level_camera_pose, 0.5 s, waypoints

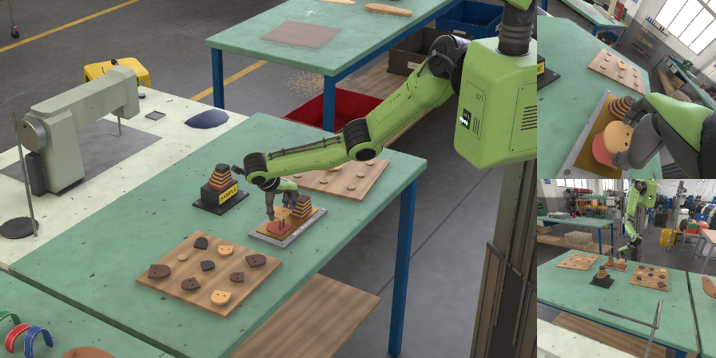R 24 1205 1932, 2 100 3, 68 -4 73, 51, tips 16 13 124, 24 78 125, 6 80 125, -10 43 56. Base. Camera 1283, 0 49 87, 100 1 0
R506801733502600503568496573051t500500500i500500500m500500500r500500500 B500500500

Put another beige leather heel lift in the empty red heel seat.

R506809733499600500567500574037t502533492i499482496m499485496
